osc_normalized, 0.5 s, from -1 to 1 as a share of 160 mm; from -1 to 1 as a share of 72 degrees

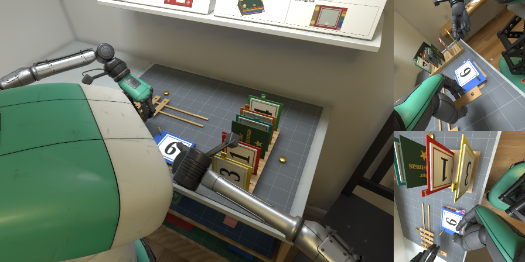R 352 172 141, 16 97 -21, 19 -24 -95, 0, tips 16 38 124, 16 58 124, 7 44 73, -10 40 65, -21 39 59. L 350 414 95, 0 0 -100, -42 91 0, 20, tips 15 -28 124, 24 -63 125, 6 -63 125, -10 -43 56, -22 -41 51. Base. Camera 142 -237 667, 38 59 -71, 81 -59 -6

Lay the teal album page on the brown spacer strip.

[0.146, -0.051, 0.446, -0.108, -0.159, 0.204, 0.92, 0.000, 0.000, 0.000, 0.000, 0.000, 0.000, 0.000, 0.000, 0.000, 0.000, 0.000, 0.000, 0.000, 0.000, 0.000, -0.010, -0.376, -0.100, -0.006, 0.005, 0.000, 0.89, 0.000, 0.000, 0.000, 0.000, 0.000, 0.000, 0.000, 0.000, 0.000, 0.000, 0.000, 0.000, 0.000, 0.000, 0.000, 0.000, 0.000, 0.000]
